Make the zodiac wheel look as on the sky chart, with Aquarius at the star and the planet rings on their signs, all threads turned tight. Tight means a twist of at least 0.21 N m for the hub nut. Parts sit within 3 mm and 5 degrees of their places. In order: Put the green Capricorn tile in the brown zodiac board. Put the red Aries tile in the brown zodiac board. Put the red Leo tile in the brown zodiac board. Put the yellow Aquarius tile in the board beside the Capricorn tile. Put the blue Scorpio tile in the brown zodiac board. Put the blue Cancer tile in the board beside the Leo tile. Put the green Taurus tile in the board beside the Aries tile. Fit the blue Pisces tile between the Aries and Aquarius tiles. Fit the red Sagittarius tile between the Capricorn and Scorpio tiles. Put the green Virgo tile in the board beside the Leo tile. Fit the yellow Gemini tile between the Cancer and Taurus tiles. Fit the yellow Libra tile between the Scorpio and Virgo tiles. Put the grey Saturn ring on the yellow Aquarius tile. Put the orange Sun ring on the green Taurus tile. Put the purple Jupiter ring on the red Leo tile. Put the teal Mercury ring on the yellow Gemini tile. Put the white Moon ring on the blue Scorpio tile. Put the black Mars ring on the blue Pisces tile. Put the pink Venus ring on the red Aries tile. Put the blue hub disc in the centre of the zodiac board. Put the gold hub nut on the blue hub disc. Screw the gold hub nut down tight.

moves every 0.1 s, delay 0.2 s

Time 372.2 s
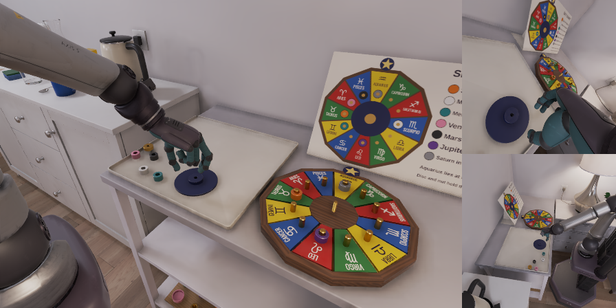C533 R469594383501600500600499498042t515518625i524575626m506575625r491540566l479539559e416492313

R457516523e463506531
R474517514e470506525
R487515507
hold
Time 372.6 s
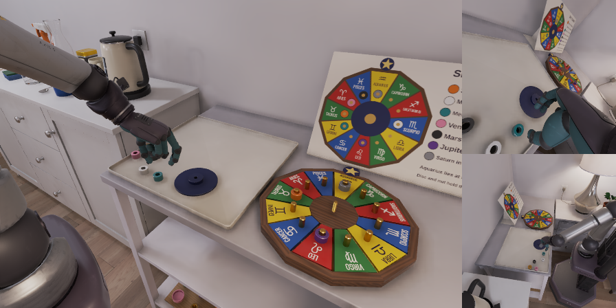C533 R450597395501600500600499497042t515518625i524575626m506575625r491540566l479539559e406493323

hold
hold
hold
R500508499t500505500i500494500m500496500
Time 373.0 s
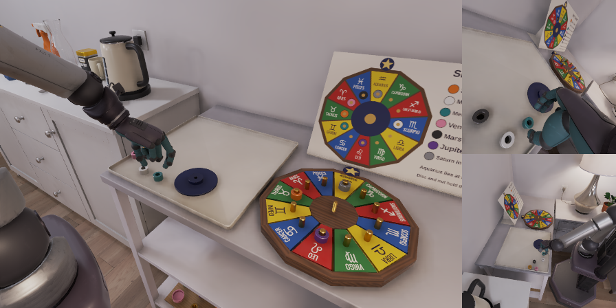C533 R447600397500600500600500498042t515518625i524575626m506575625r491540566l479539559e401494327

R500516498m500495500
R500522498t500505500i500494500m500495500
R500523498t500505500i500494500m500495500
R501519499t500505500i500494500m500495500
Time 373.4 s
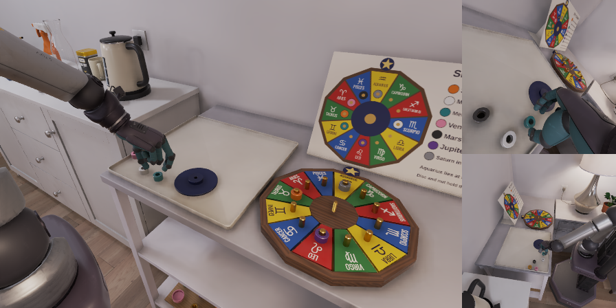C533 R447605396500600500600500498033t515522625i524570626m506571625r491540566l479539559e398495331

R501514499t500505500i500494500m500495500
R500508499t500505500i500494500m500495500
Rt500505500i500494500m500495500
Rt499500500i500498500m500498500
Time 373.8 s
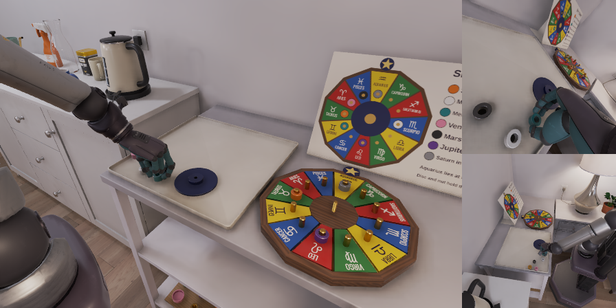C533 R447610396500600500600500498022t515527625i524563626m506565625r491540566l479539559e395496335

Rt500505498i499497499m500499499
Rt500507498m500498499r499500497l500500497
Rt501509498i499496499m500497499
Rm500496499r500500497
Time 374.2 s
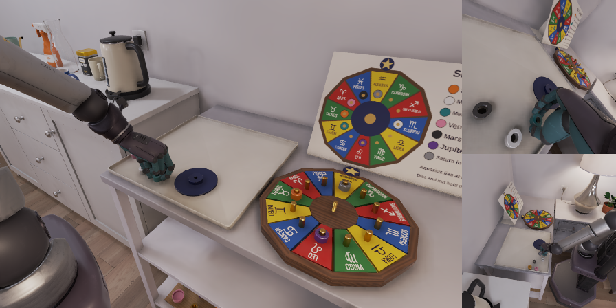C533 R447610396500600500600500498019t515528625i524561626m506564625r491540566l479539559e394497336

Rr500500497l501501498
Rl501501498
hold
R501500499r500501498l500500498
hold
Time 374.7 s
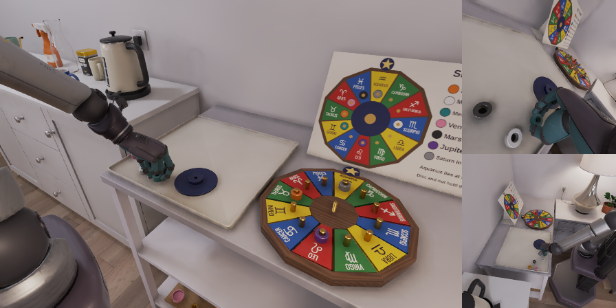C533 R447610396500600500600500498018t515529625i524561626m506564625r490540561l479540555e394497336

hold
R501493499
R502486498
R507473496
R516464492
R534461485
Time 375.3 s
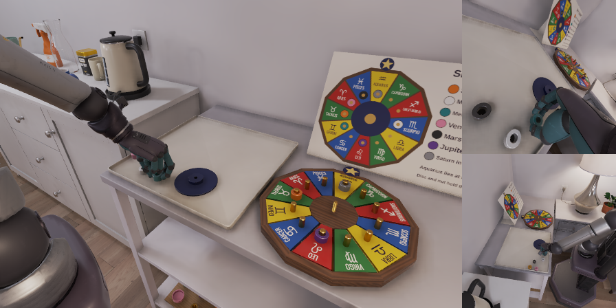C533 R447608396500600500600500498018t515529625i524561626m506564625r490541559l479540554e397495332

R551464478
R565474472
R572483469
R575492467
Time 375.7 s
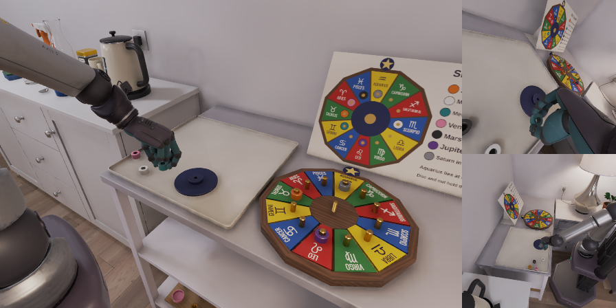C533 R456597393500600500600500498018t515529625i524561626m506564625r490541559l479540554e407492323

R576496467
R577498467
R577499467
R575499467
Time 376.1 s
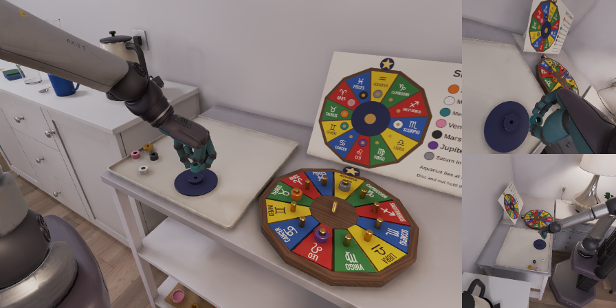C533 R479593383499600500600501498018t515529625i524561626m506564625r490541559l479540554e412492318

R574500468500501499500
R572501469
R572502469
R566504471500500499500
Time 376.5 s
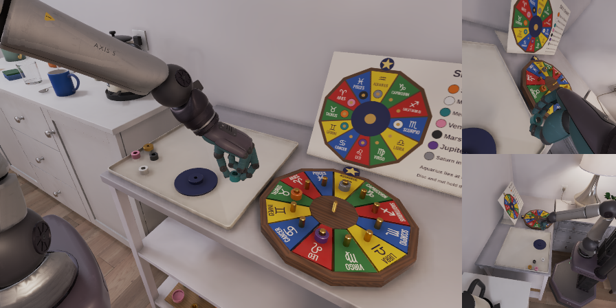C533 R502593372499600500600501498018t515529625i524561626m506564625r490541559l479540554e412493331

R559507474
R544510481
R529512487
R515511493
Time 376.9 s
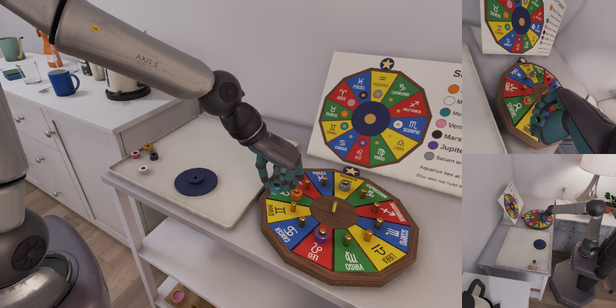C533 R526594362499600499600501497018t515529625i524561626m506564625r490541559l479540554e427497342

hold
hold
hold
hold
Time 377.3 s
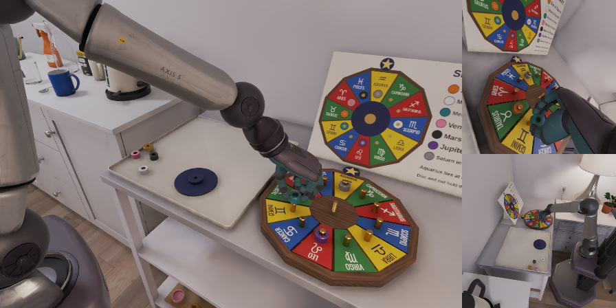C533 R531597360499600500600501497018t515529625i524561626m506564625r490541559l479540554e431498343

hold
R499501499
R499502500501500499500
R499504500
R499505500
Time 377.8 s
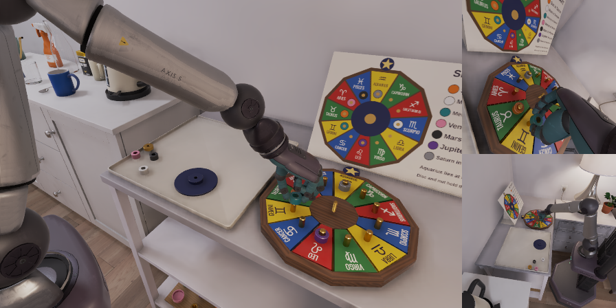C533 R531598360500600500600500497018t515529625i524561626m506564625r490541559l479540554e431498344

R499507499
R499507499
R500507499
R500508499
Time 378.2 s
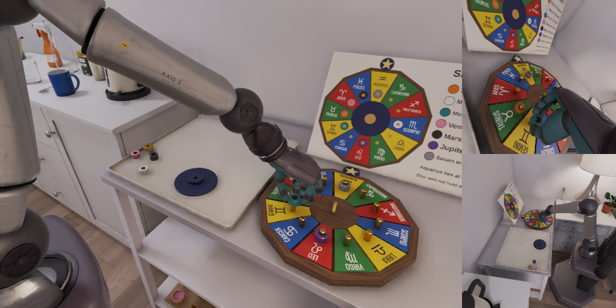C533 R531600360501600500600499497018t515529625i524561626m506564625r490541559l479540554e431499344

R500507499
R499507499t500507499r500501499
R499507500
R499507500
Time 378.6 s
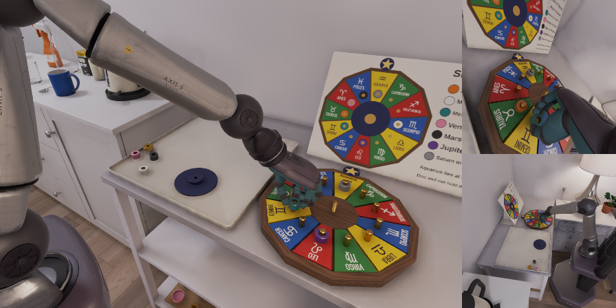C533 R531602360501600500600500497018t515529625i524561626m506564625r490541559l479540554e432499345

R500506499
R500504499
hold
hold
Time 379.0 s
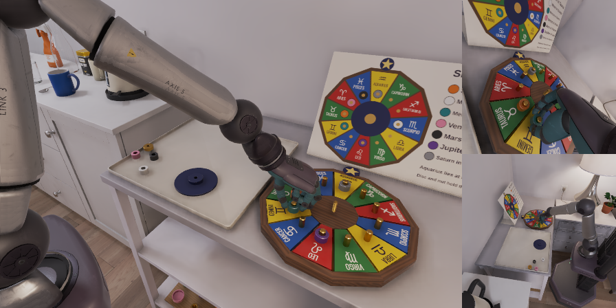C533 R531605360500600500600500497019t515529625i524561626m506564625r490542559l479540553e433500346

hold
R500500499t500504499i500498499m500498499
Rt500501500i500499500m500499500
R500499499t500498500i500502500m500502500
R499496499t500496500i500504500m500504500
R499491499t500493500i500511500m500508500r500500501l500500501
R499485500t500490500i500514500m500511500r500500503l500499503
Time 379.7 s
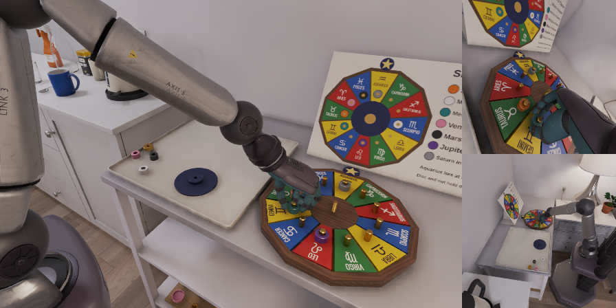C533 R531605360501600500600499497020t515527625i524561626m506564626r490542559l479540553e434500347

R496480501t500493500m500507500r500500504l500499504
R490477504t500497499i499505499l500499504
R475477511r500500502l501499502
R459480518r500500502l501500502
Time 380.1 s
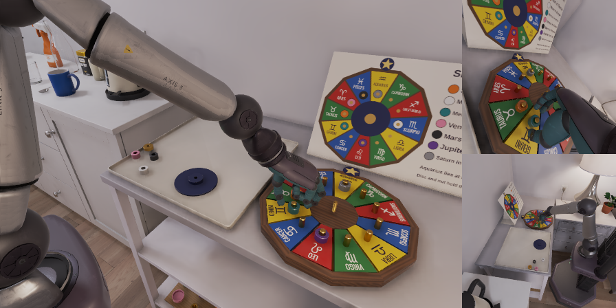C533 R531601360501600500600499497041t515518625i524575626m506575626r490542561l478539556e432499345

R442485525e456489478
R432490529r500500502e459488467
R425495531r500499501e466489459
R422498533e476491455
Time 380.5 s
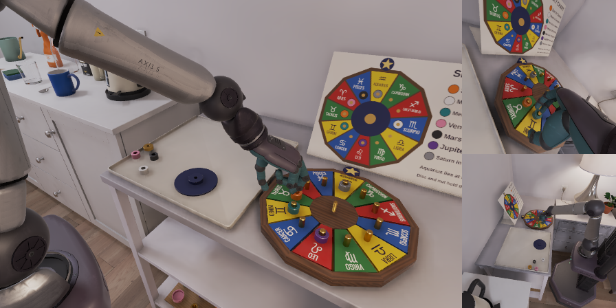C533 R520595366501600501600499497042t515518624i523576625m506575626r490542564l479539559e421496341

R420499534r500499501
R420500534
R420500534
R419500534
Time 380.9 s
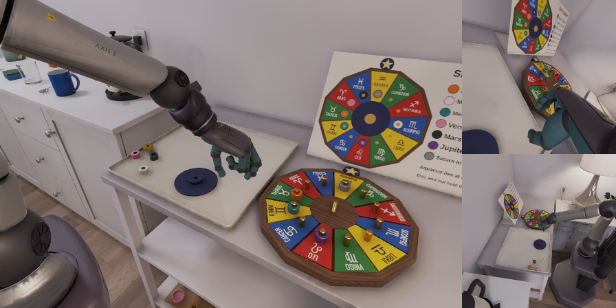C533 R493593378501600501600499497042t515518624i523576625m506575626r490541565l479539559e411492324

R419499535
R418499535
R418501535
R419504534499499502500
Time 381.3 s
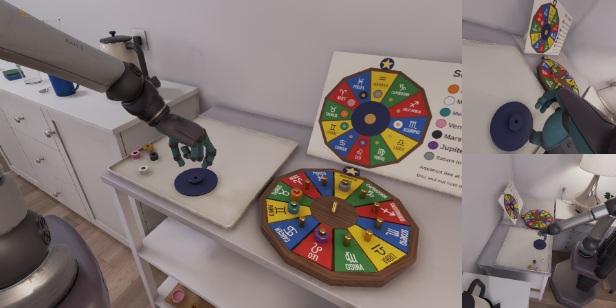C533 R468593389501600501600499497042t515518624i523576625m506575626r490540566l479539559e411492320

R428509530
R440514524e469507526
R459517516e472507523
R477518509500500501500e479507518
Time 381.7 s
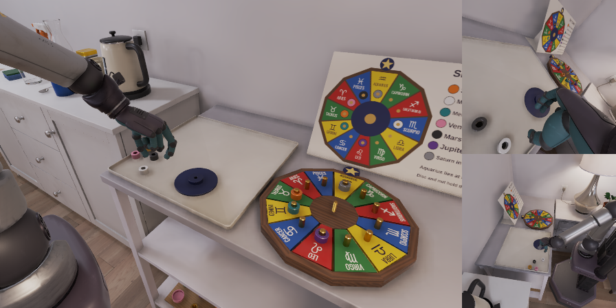C533 R444595400501600500600499498042t515518624i523576625m506575626r490540566l479539559e404493327

R490513503
R496508501
hold
hold
